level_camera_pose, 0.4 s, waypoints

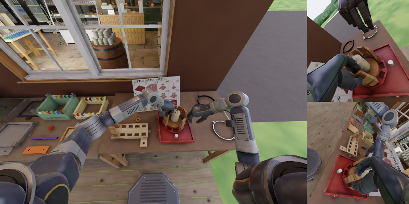R 240 529 304, 0 100 2, -97 0 23, 21, tips 15 29 124, 23 65 125, 7 65 125, -10 40 66, -22 39 59. L 95 586 390, 1 100 1, -94 2 -34, 5, tips 15 -36 124, 24 -56 125, 6 -55 125, -10 -43 56, -22 -42 51. Base. Camera 800, 0 76 65, 100 0 0
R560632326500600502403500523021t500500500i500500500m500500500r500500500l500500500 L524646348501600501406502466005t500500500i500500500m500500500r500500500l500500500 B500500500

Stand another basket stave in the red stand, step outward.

Rt500499500i501500500m500502500 L524647348501600501406501466000t502483494i499507497m499509496
